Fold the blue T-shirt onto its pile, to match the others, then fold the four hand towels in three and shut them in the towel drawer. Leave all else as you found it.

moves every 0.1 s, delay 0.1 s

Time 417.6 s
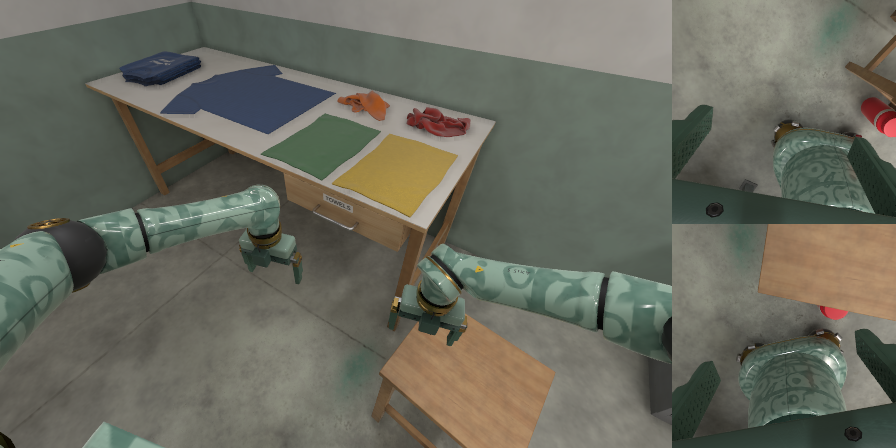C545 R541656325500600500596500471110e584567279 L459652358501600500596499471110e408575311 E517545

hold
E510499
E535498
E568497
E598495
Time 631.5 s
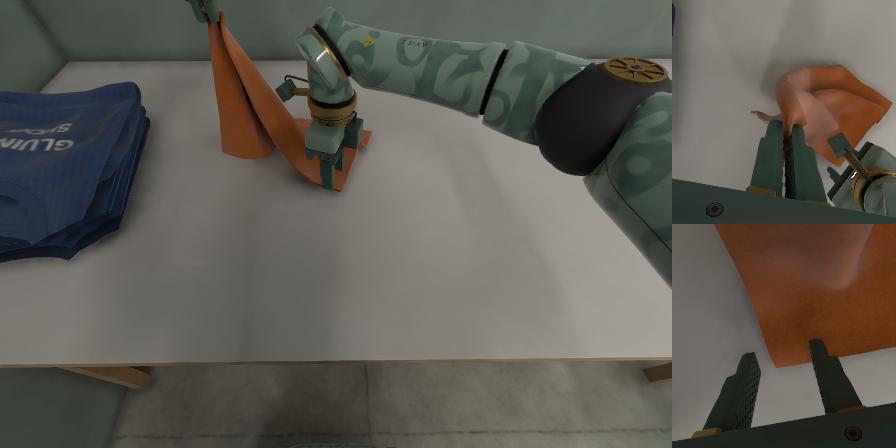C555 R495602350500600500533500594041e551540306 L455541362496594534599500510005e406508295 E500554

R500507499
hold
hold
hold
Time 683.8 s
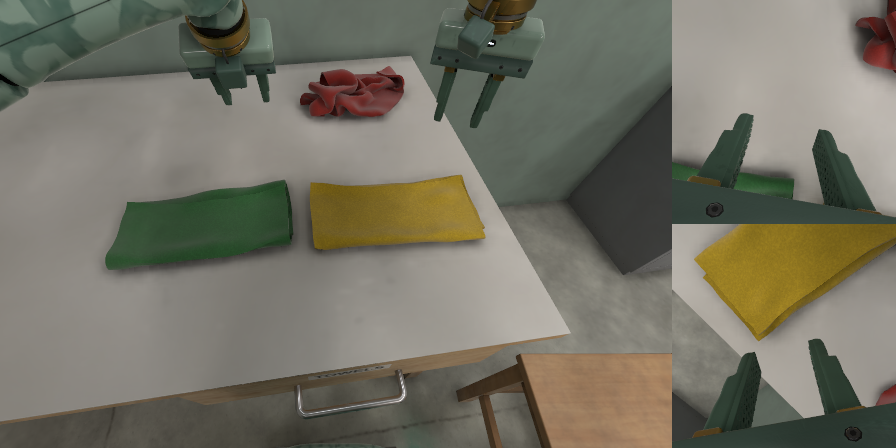C555 R541568348500600500405500532040e591517296 L460573369494590543599500514050e407535301 E500554

R522496496500507499500 L515509547511500501500
R518496497500506500500 L511507538510501501500
R512496497500505500500 L508505526508501501500
R506497497 L505502513
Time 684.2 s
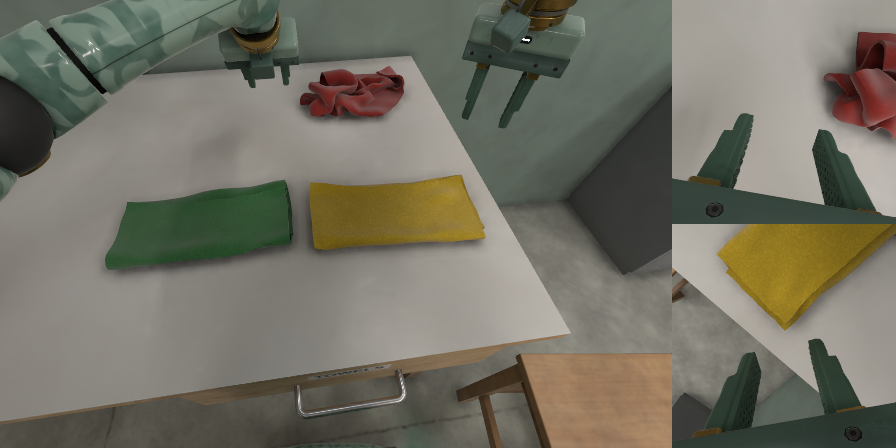C555 R550567346500600500409500542040e597517292 L465577388492584554599501515050e421539305 E500554

L503500504
hold
hold
R500500500
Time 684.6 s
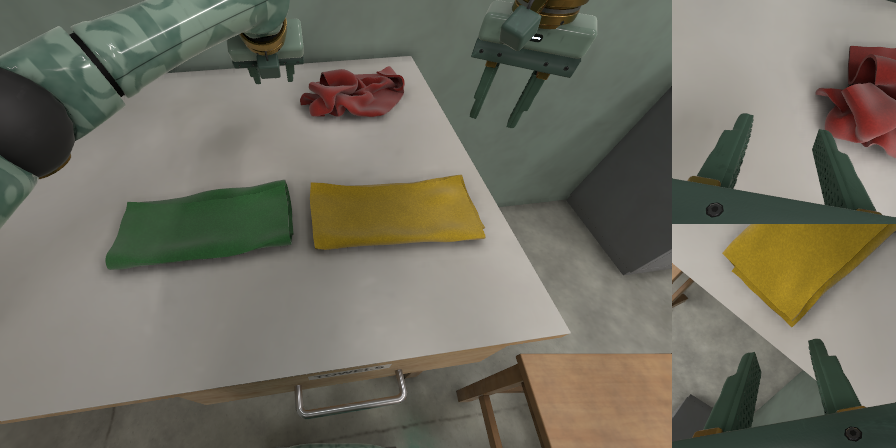C555 R552566346500600500410500544040e599516291 L467578392491582557599500514050e424540305 E500554

hold
L501499499
R500499499 L502498499
hold
hold
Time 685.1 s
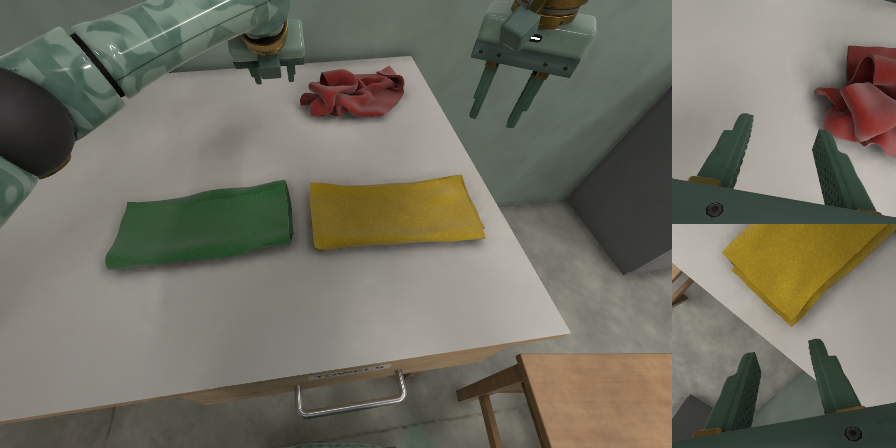C555 R552566346500600500410500544040e599516291 L467578392492581557599500514050e424540305 E500554

hold
R500502500 L500503500e501507500
R500510500499500500500e501512504 L500511500e501524502
R500520501e503522506 L500522500499500500500e501539505
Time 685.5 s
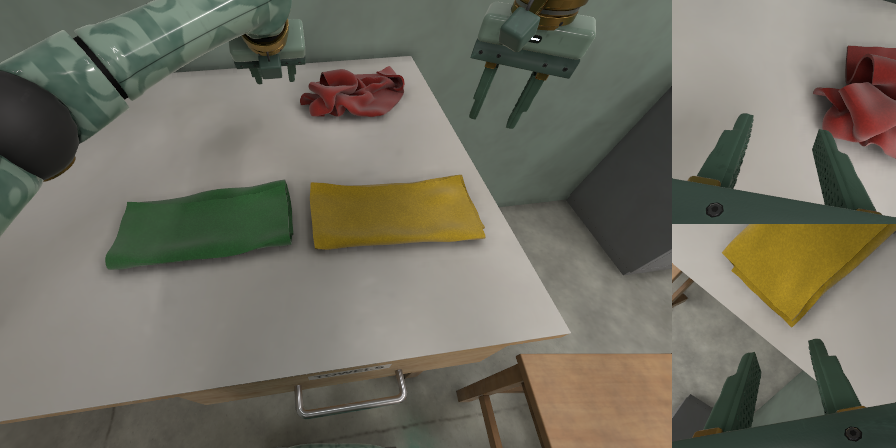C555 R552567346500600500410500544040e599516291 L467578392492581558599500514050e425541305 E500554

R500526501e506527507 L500528501e501547506
R500525501e507527506 L500526501e502548505
R500521499e506525506 L499521499e502545504
R500516498e506522505 L499515498e504541505
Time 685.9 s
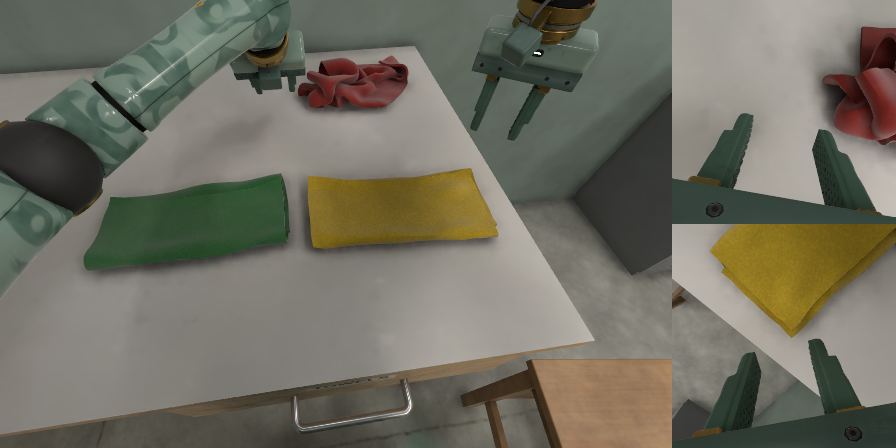C555 R552569341500600499410500544040e600518289 L467580387492582557599500514050e425550302 E500554

R500508498501500500500e506517503 Le507536504
R500500498 L500500499501500500500
hold
hold
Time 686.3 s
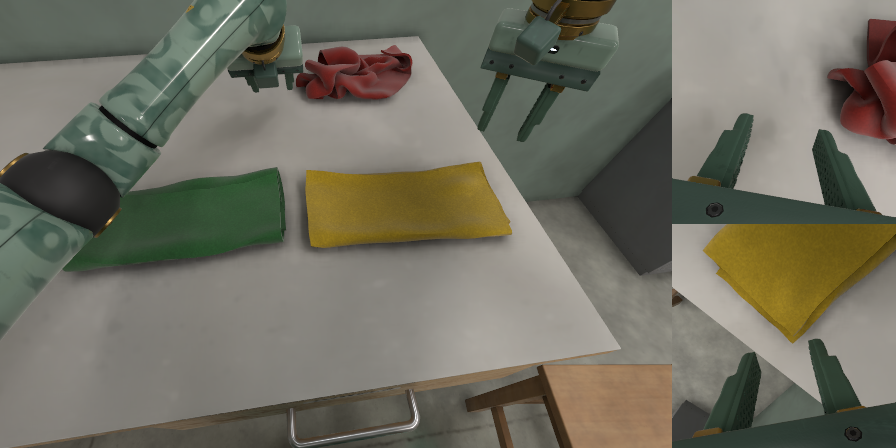C555 R552565337500600500410500544040e603518287 L467576383492581558599500514050e427558300 E500554

hold
hold
L502501504501503500495
L505501510502506500500
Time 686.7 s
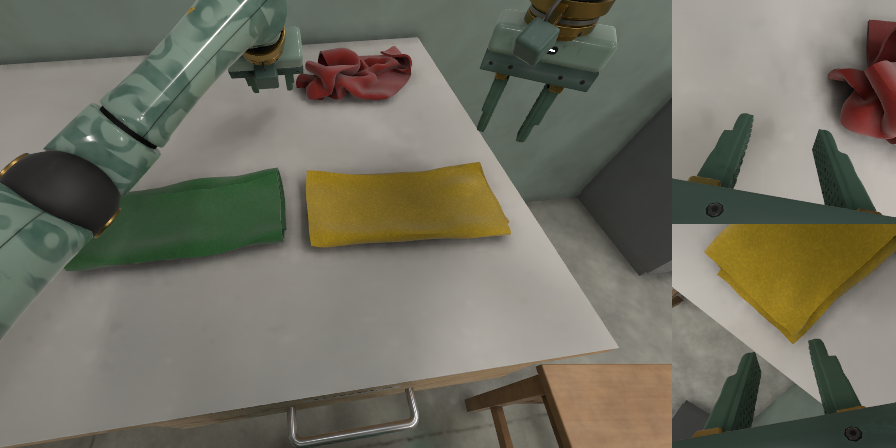C555 R552566337500600500410500544040e603518287 L467577383492581558599500513050e427558300 E500554

L508503517503510500500
L510504521504514500500
L511504523505516500500
L511503522505516500500
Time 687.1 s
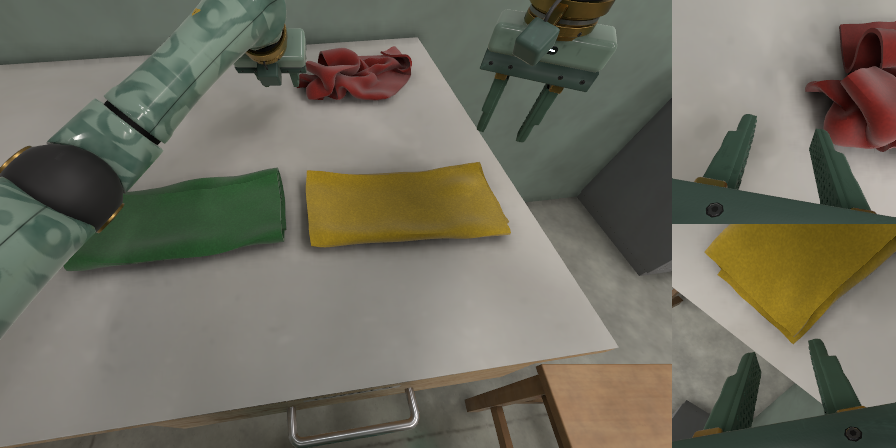C555 R552566337500600500410500544040e603518287 L472579393504578562600500494045e429556301 E500554

L509502518504513500500
L506501513503509500500
L504500507502505499500
hold
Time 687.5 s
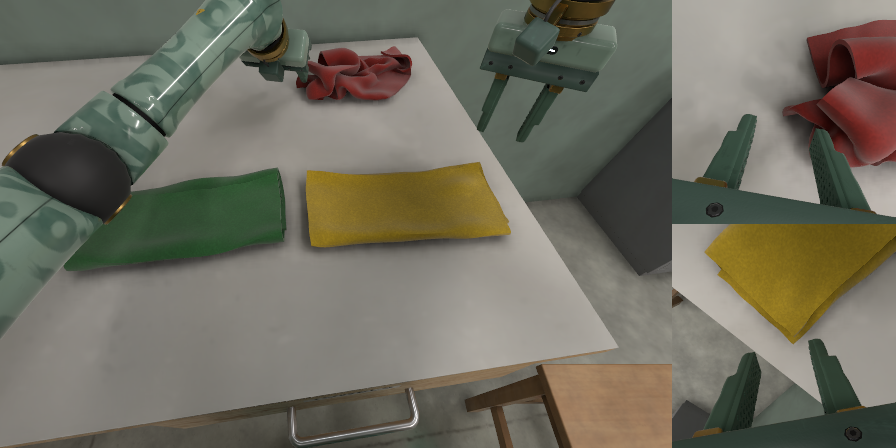C555 R552566337500600500410500544040e603518287 L474580399512576564598501480045e432554302 E500554

hold
hold
hold
L500502501
L500506503
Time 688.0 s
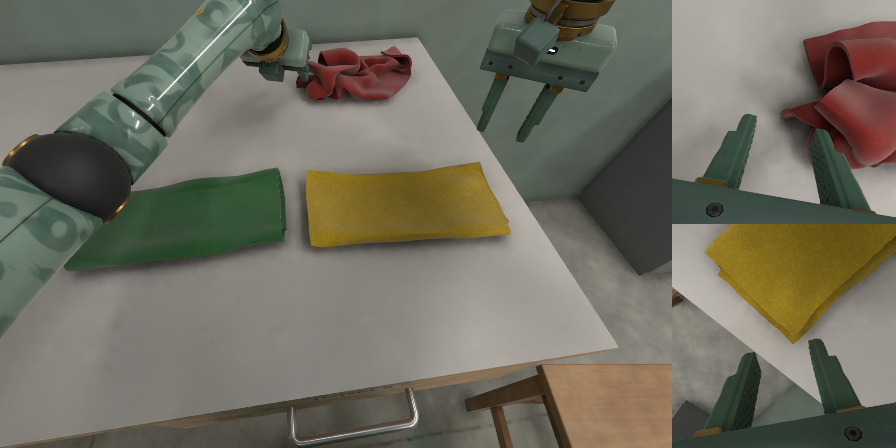C555 R552566337500600500410500544040e603518287 L475580399513575564598500480045e432554302 E500554

L501510506
L502512508
L503513509
L502514509
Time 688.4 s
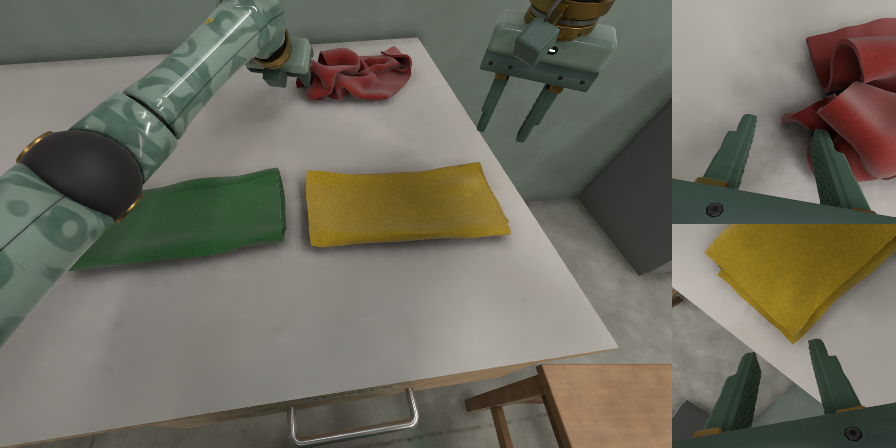C555 R552566337500600500410500544040e603518287 L475585402513575564598500480045e435553302 E500554

L502511507
L502507505
L500506503
hold
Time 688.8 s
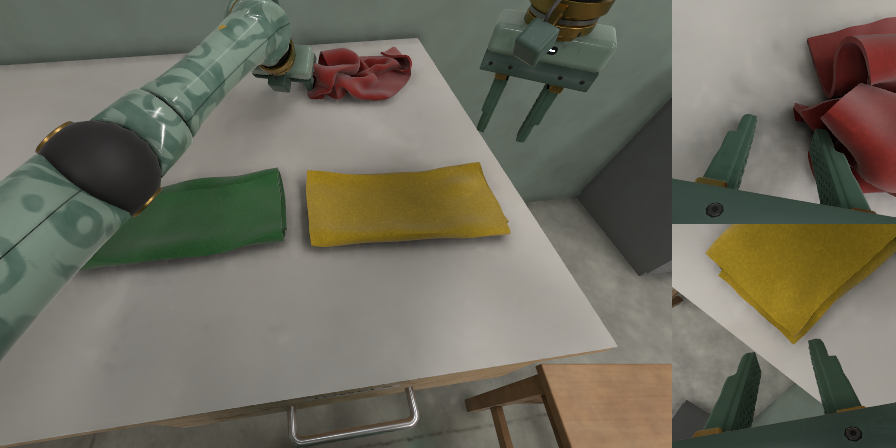C555 R552566338500600500410500544040e603519287 L476588405514575565598499480045e441551303 E500554

L499505500
hold
hold
L499505500500499502493
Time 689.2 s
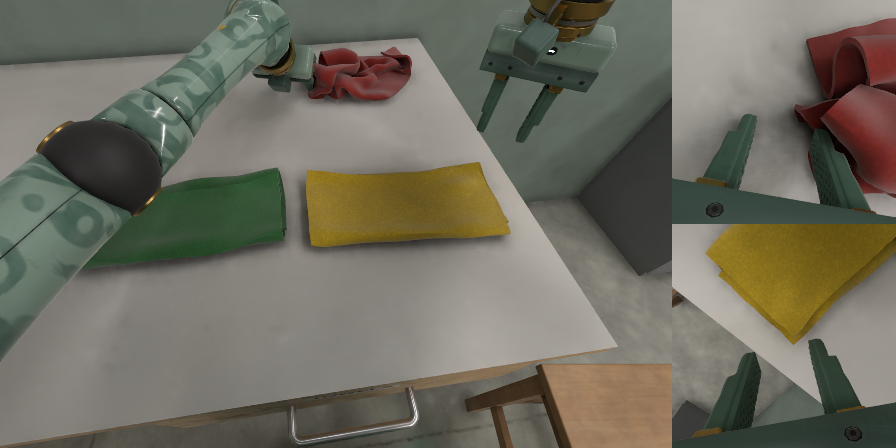C555 R552566338500600500410500544040e603519287 L476588405514575565598499479045e441551303 E500554

hold
L498505500499500501493
L498505500499500501500
L498505500499499501493
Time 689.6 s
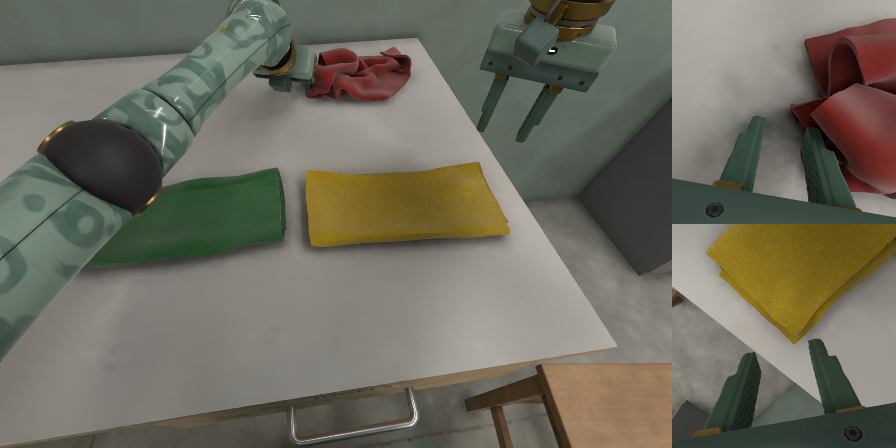C555 R552566338500600500410500544040e603519287 L476588406514575565598499479031e441551303 E500554

hold
L497505500500500502493
hold
L497505499499499501493
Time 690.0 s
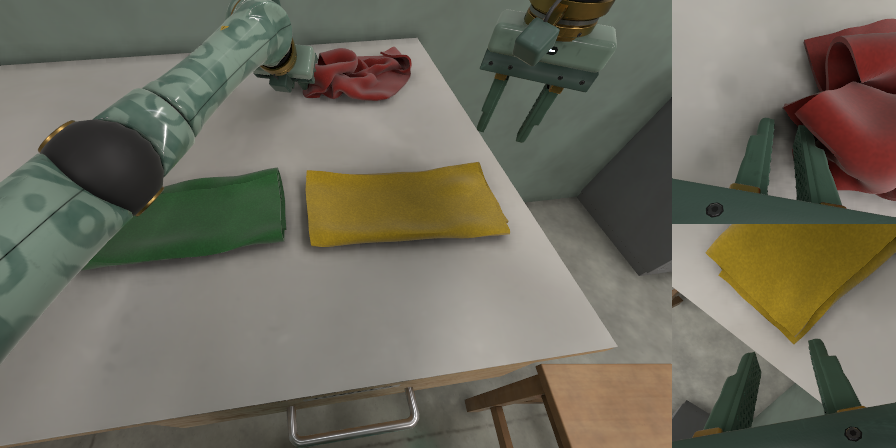C555 R552566338500600500410500544040e603519287 L476588406514574565598500479018e441551303 E500554

L497505499499499501500
L497505499499500501496
hold
L497505499499499501497
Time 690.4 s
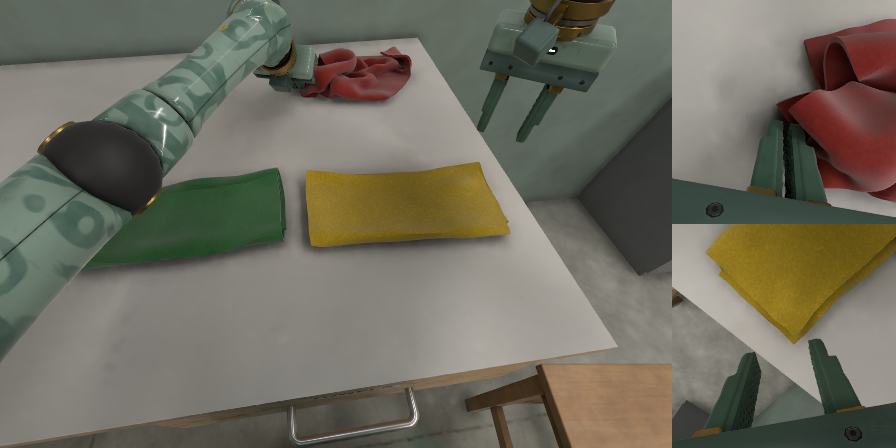C555 R552566338500600500410500544040e603519287 L476588406514574565598499479005e441551303 E500554

hold
hold
L497505499499500501500
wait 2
L497500497499500501540
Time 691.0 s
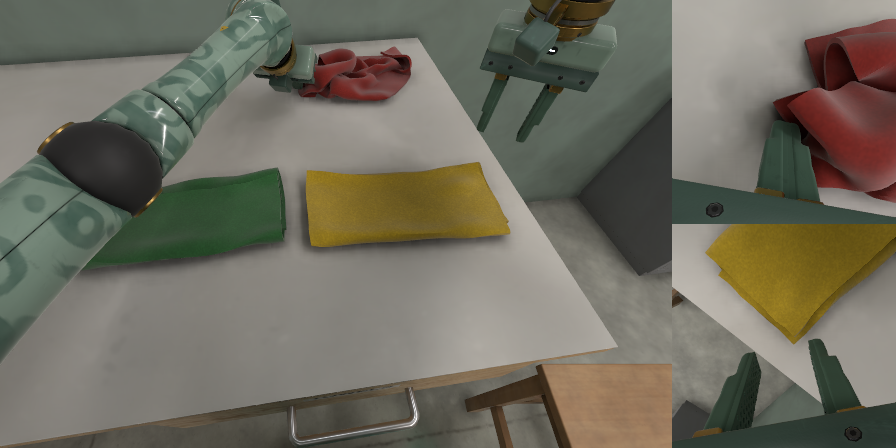C555 R552566338500600500410500544040e603519287 L476588405514574565598500480000e441551303 E500554

L496494494499500501540
L497486490498500501530
L495480487
L494478484497500501500
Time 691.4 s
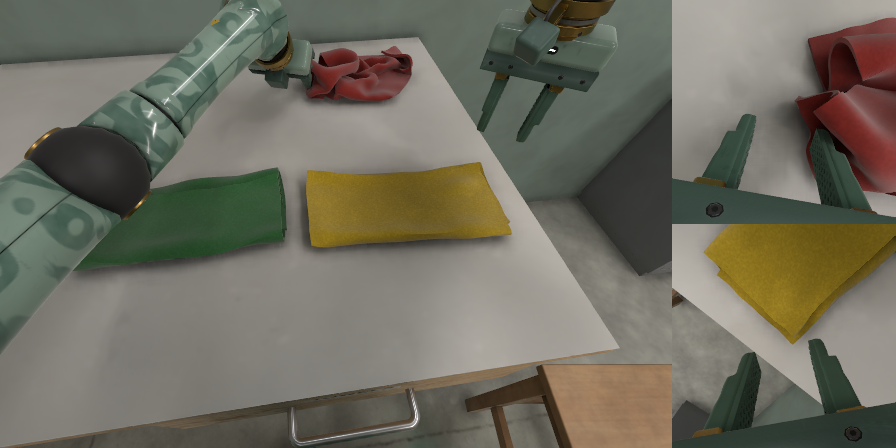C555 R552566337500600500410500544040e603518287 L475584402513576564598500480046e437552302 E500554

L492480483496500501500
L493484486497500500500
L495488490498500500500
L497494494
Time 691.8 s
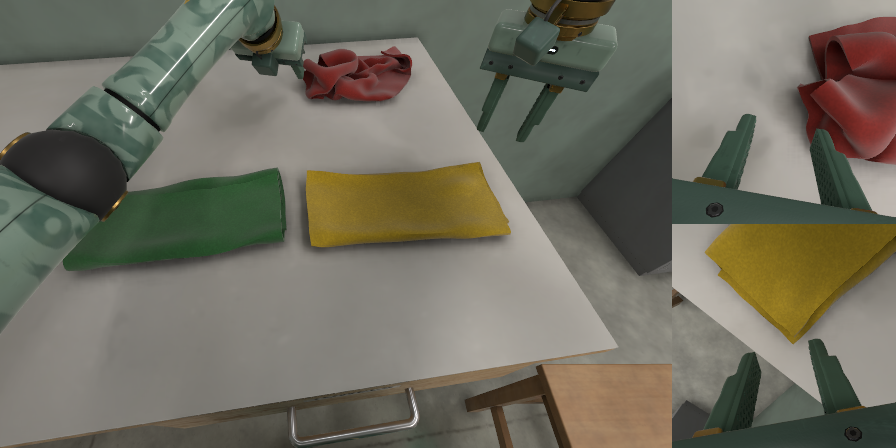C555 R552566337500600500410500544040e603518287 L472577396513578561598500480046e431553302 E500554

hold
hold
hold
L504499500499498500505
L510500501498497500500
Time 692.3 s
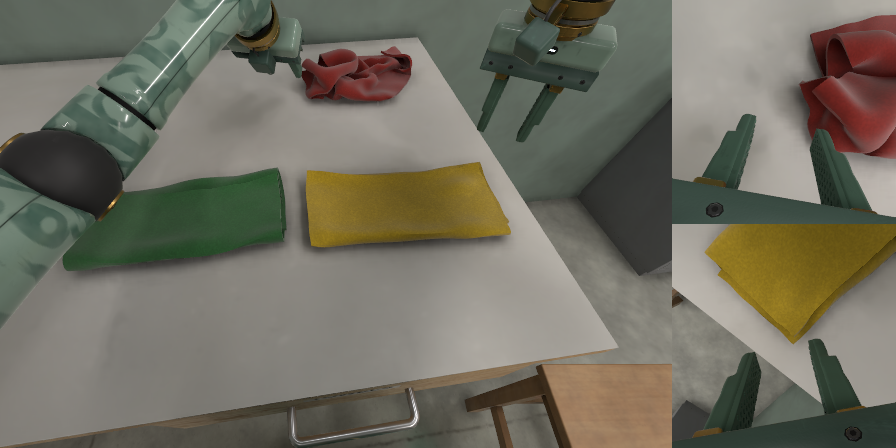C555 R552566337500600500410500544040e603518287 L472576396512579560598500480046e430553302 E500554

L517500503497496501500
L521500504496494501500
L522500503496493501500
L520501502497494500500
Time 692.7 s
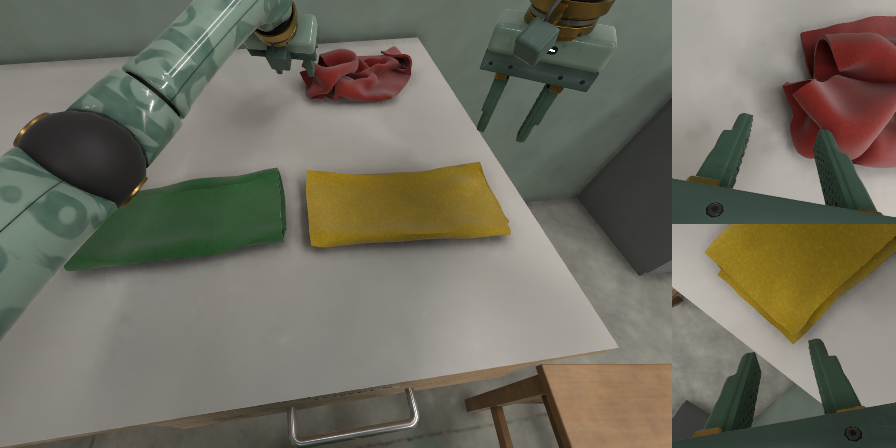C555 R552566337500600500410500544040e603518287 L478577397508582557599500486051e440547303 E500554

L513501501498495500500
L506503500498496500500
L502509500
L500515500500499500500
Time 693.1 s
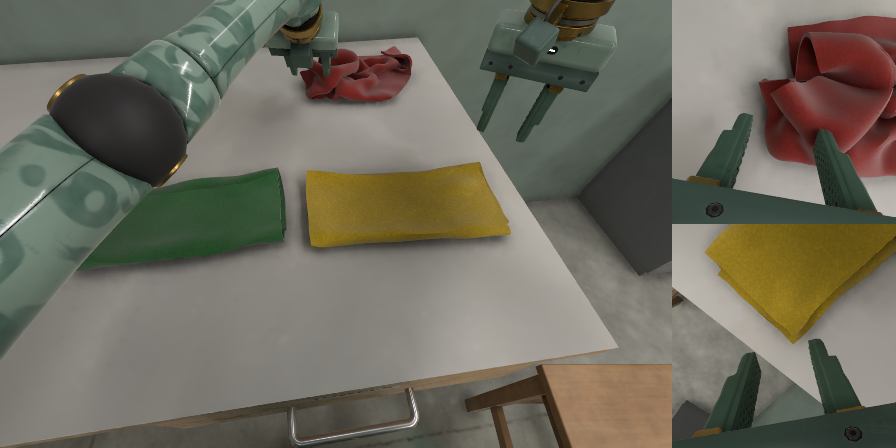C555 R552566337500600500410500544040e603518287 L484578398503584554600500494051e452540302 E500554

L499520500
L500522499
L500519499
L499514500
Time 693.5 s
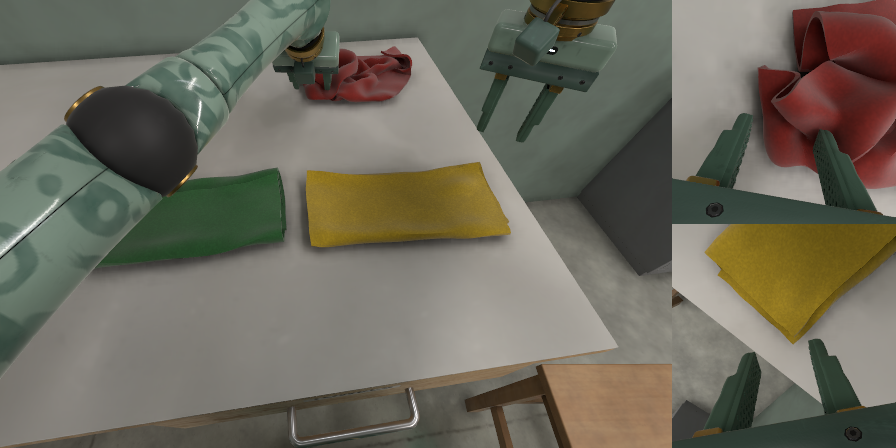C555 R552566338500600500410500544040e603518287 L484586398503584554600500495051e453543302 E500554

L499511499499500501500
hold
hold
L498510499
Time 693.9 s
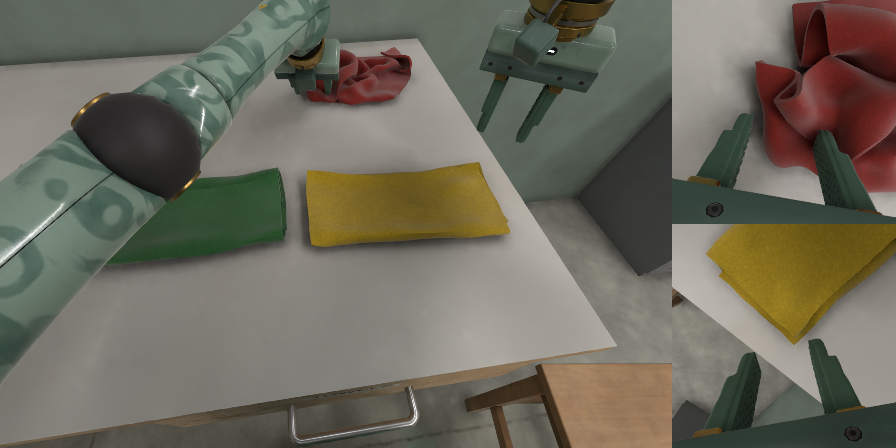C555 R552566338500600500410500544040e603519288 L485587399504583555600499494050e454544302 E500554

L498510499499500502493
hold
L497510499498499502493
L497510499498499502500
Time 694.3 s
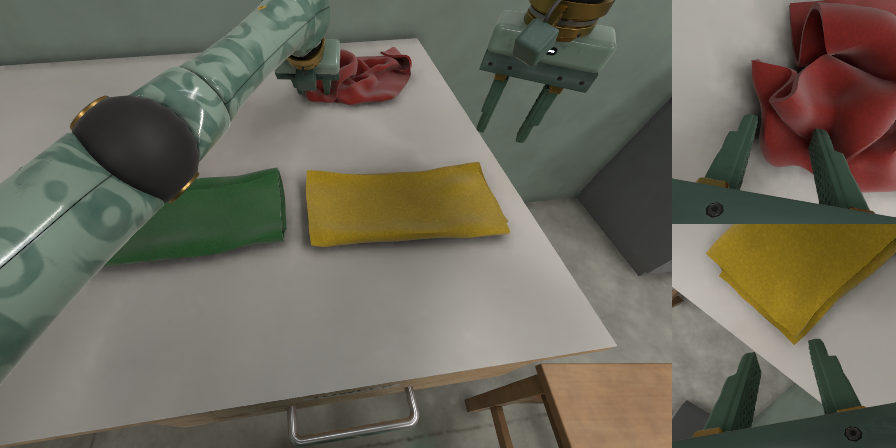C555 R552566338500600500410500544040e603519288 L485587398505583555600498494043e453544302 E500554

L496510499499500503493
hold
L494510499498499502493
hold
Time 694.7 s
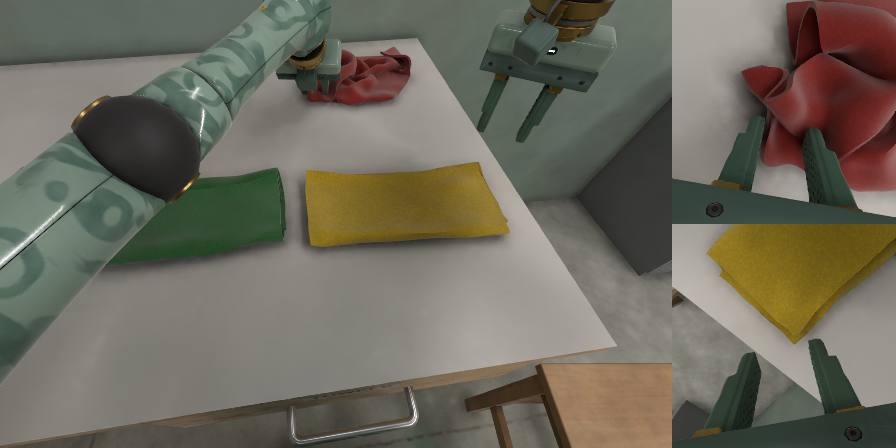C555 R552566338500600500410500544040e603519288 L485587398505583555600498494032e453544302 E500554

L495510500498499503493
hold
L495510499499500502493
hold
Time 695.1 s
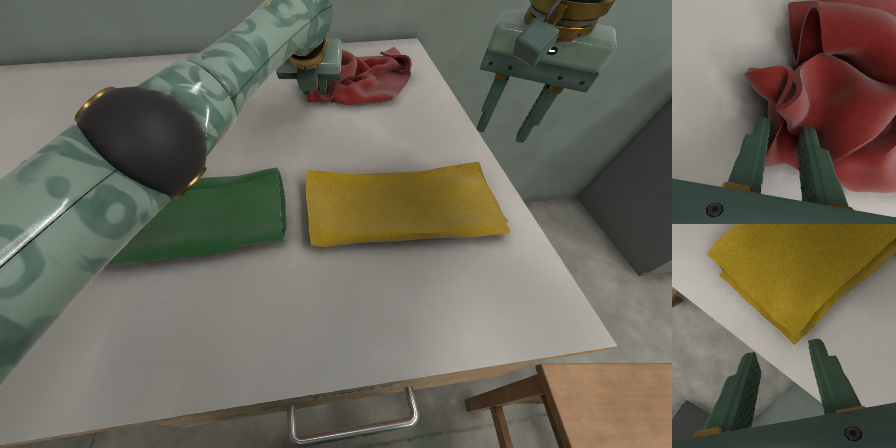C555 R552566338500600500410500544040e603519288 L485587399504584555600499495024e455542302 E500554

L495510499499499502493
L496509499498499502500
L496510499498500501493
L496510499
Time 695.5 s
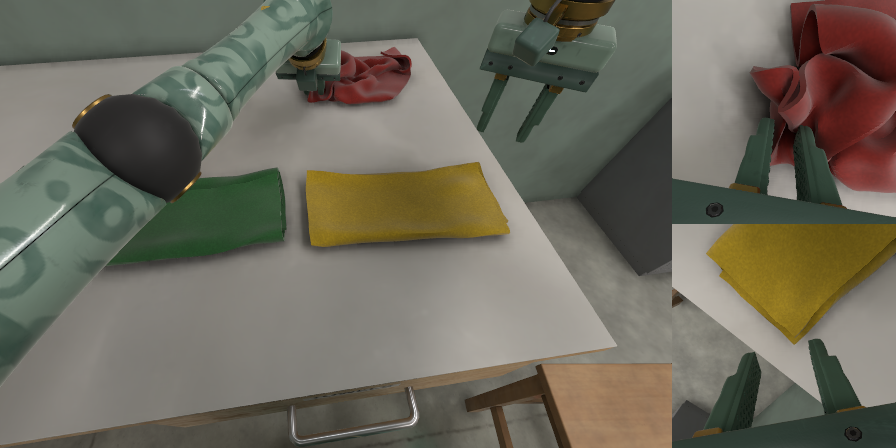C555 R552566338500600500410500544040e603519288 L485587398503583555600500495018e454544302 E500554

L496511500498499501494
hold
hold
L497510499499500501500
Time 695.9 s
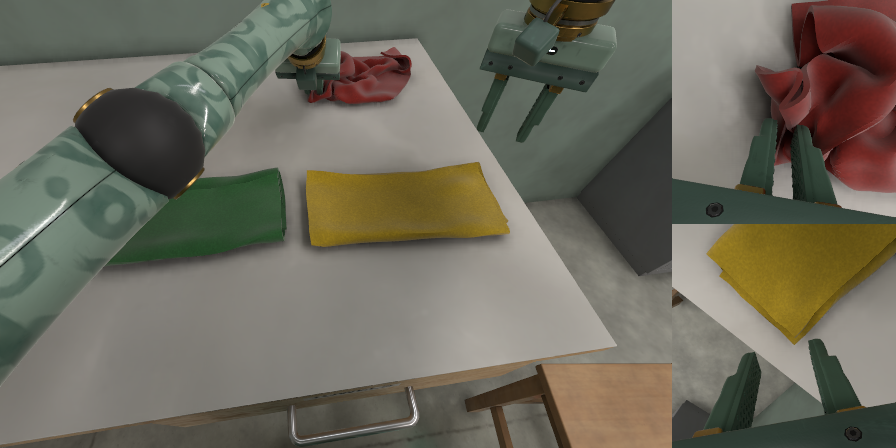C555 R552566338500600500410500544040e602519288 L485587399503584555600499495014e455543302 E500554

L497507499499500501493
L496500498
L495489497498500501495
L494475496499500501495
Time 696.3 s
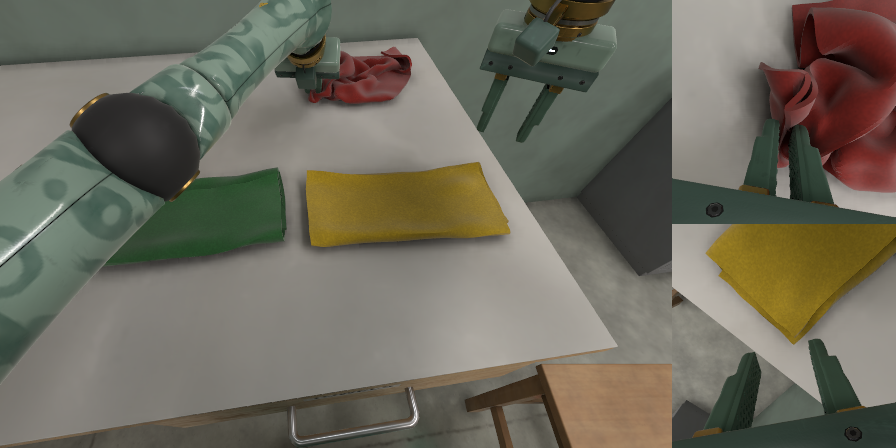C555 R552566337500600500410500544040e603518287 L484586398503584554600500495009e452544302 E500554

L493464494
L491465493499499500500
L489470493498498500500e487488502
L484473492498497500500e484491503
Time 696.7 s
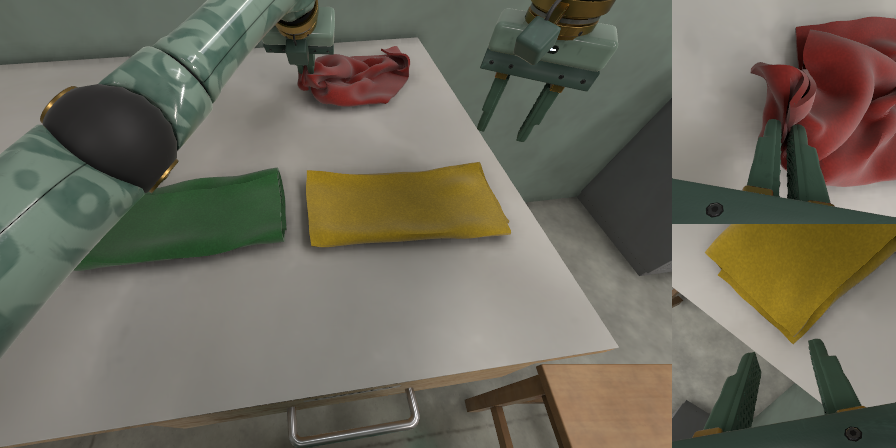C555 R552565337500600500410500544040e603518287 L482574396502584554600500495007e448542303 E500554

L479475490498496500500
L475476489498496500500
L472477489498497500500
L469478488497497500500
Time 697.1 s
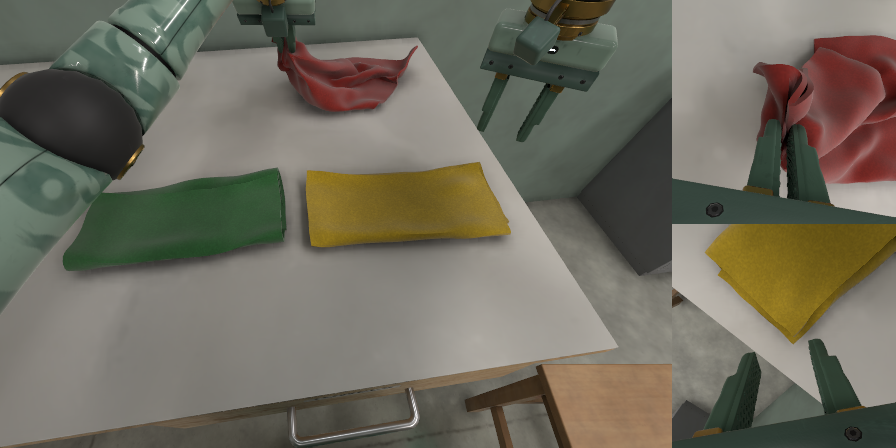C555 R552565337500600500410500544040e603518287 L473563392500586552600500500007e440540304 E500554

L466479486497496500500
L464479485498496500500
L463480485498496500500
L462481485497496500500
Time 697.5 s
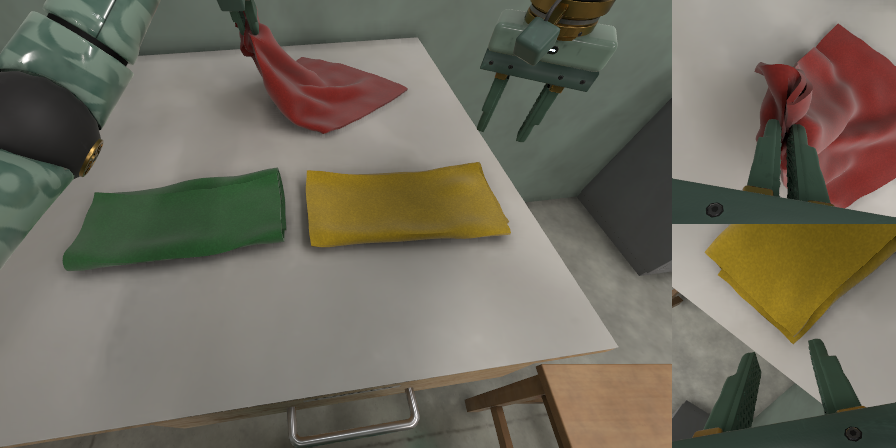C555 R552566337500600500410500544040e603518287 L457553386498587549600500505007e427541304 E500554

L461482485497496500500
L461483485497496500500
L462483485497496500500
L463483485497496500500e475491494
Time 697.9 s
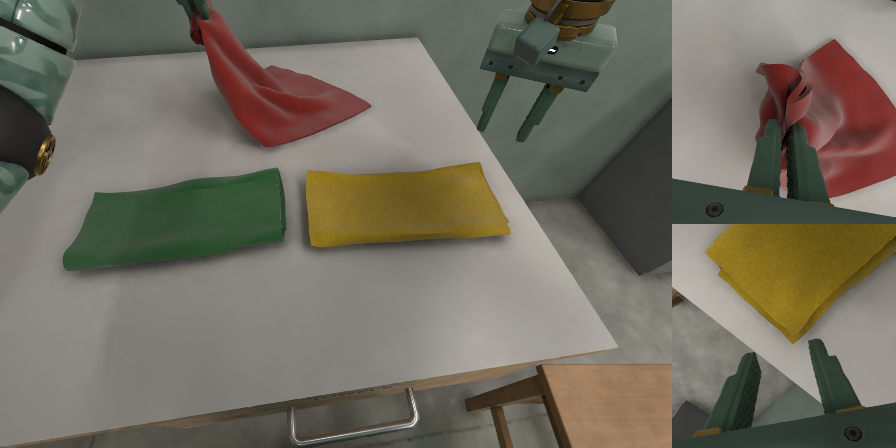C555 R552566337500600500410500544040e603518287 L443546381495589546599500510007e419540303 E500554

L465485485498497500500
L465485485498498500500e473489491
L466486486e470485489
L466487486e469484487
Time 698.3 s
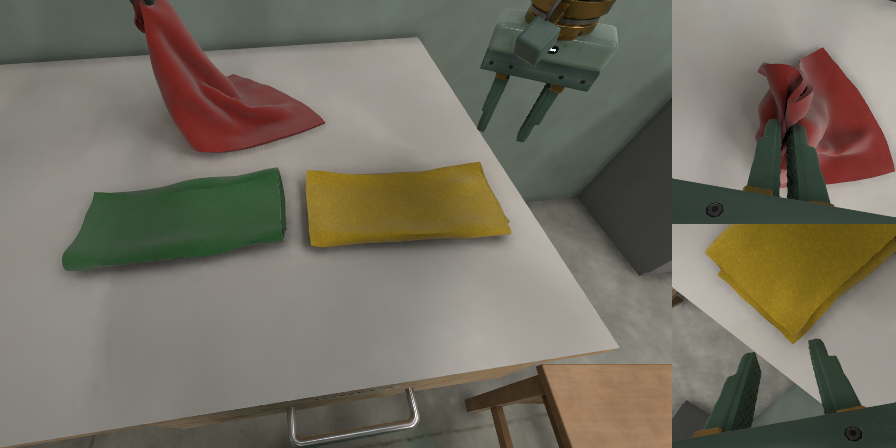C555 R552566337500600500410500544040e603518287 L428540375494590543599500514007e408536299 E500554

L466488485498499500500e472487486
L466487485e475487486
L466489485e475488485
L465489485499500499500
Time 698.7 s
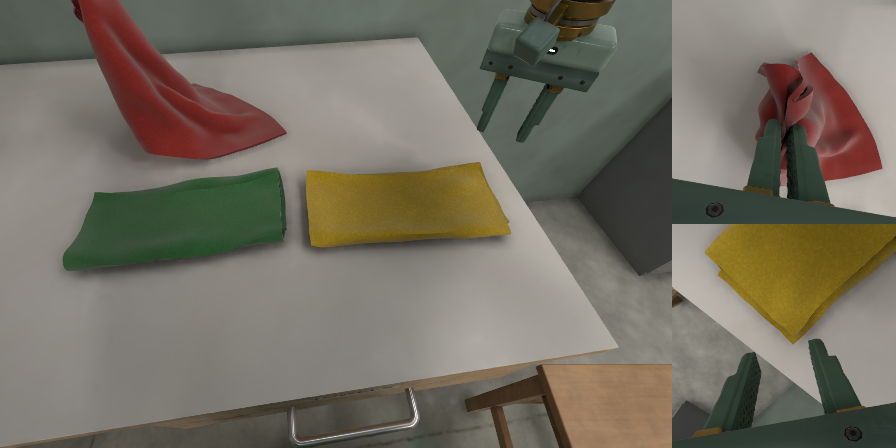C555 R552566337500600500410500544040e603518287 L413535369493591542599501515007e396531294 E500554

L465489484
L465490485498500500500e481490484
L465490485e482489484
L465489485
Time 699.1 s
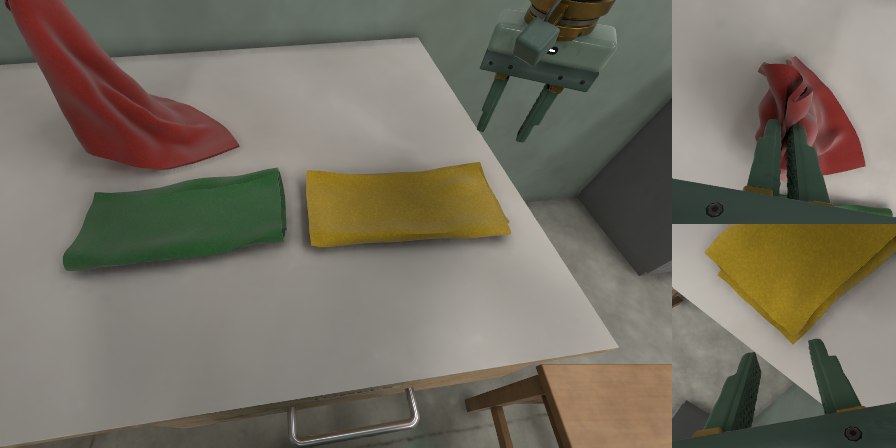C555 R552566337500600500410500544040e603518287 L398531362494591540599500514007e386527287 E500554

L468490486499500500500
L476492489
L484494492499499500500e493492491
L492497496
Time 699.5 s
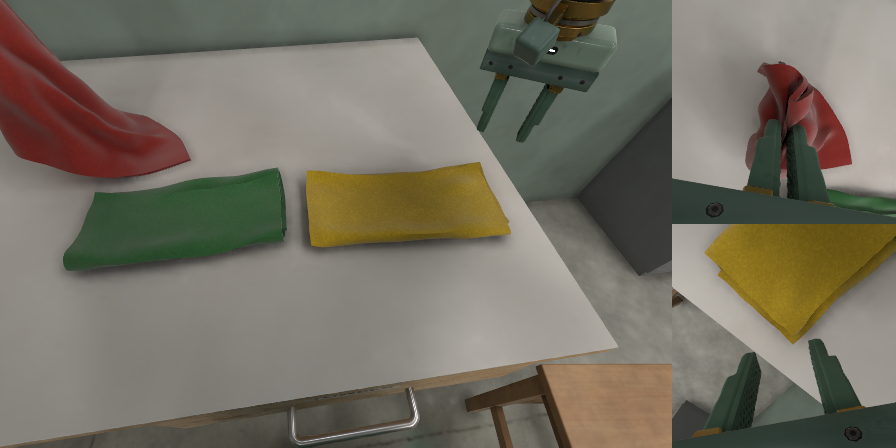C555 R552566338500600500410500544040e603518287 L385527357494592539599500514007e381524281 E500554

hold
hold
hold
hold
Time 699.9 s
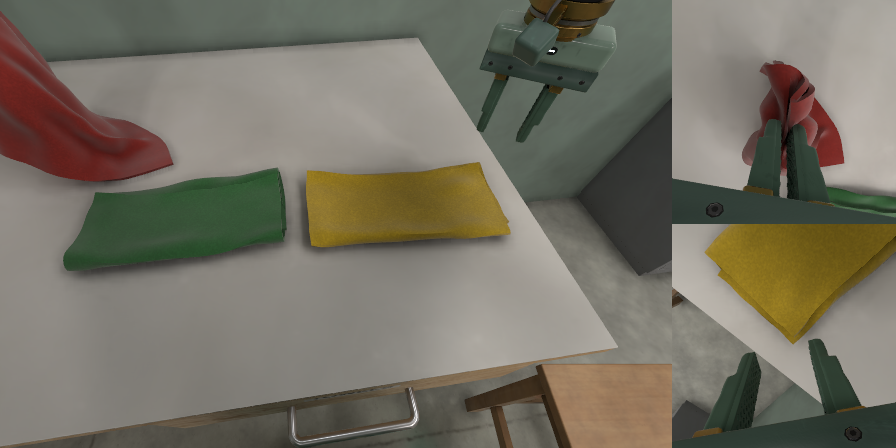C555 R552566338500600500410500544040e603519287 L383526356494592538599500515007e380522280 E500554

hold
hold
hold
hold
